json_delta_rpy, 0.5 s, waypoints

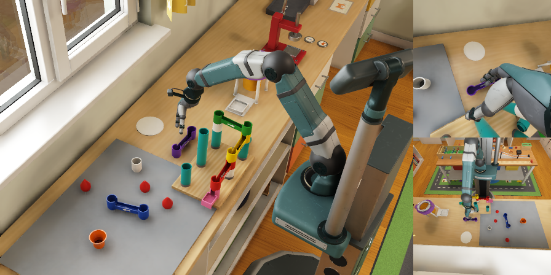R 625 24 156, -17 49 -86, 58 -65 -48, 78, tips 15 0 124, 21 93 125, 4 93 126. Base. Camera -255 1246 1573, 38 -61 -70, -82 -57 5

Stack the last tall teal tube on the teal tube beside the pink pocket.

{"arm": {"position": {"x": -6.0, "y": -82.7, "z": -14.1}, "rotation": {"roll": 0.5, "pitch": 11.4, "yaw": -33.0}, "thumb": {"thumb_x": 0.1, "thumb_y": -0.7, "thumb_z": 0.0}, "index": {"index_x": -0.1, "index_y": 0.7, "index_z": -0.1}, "middle": {"middle_x": -0.2, "middle_y": -0.1, "middle_z": -0.1}}}
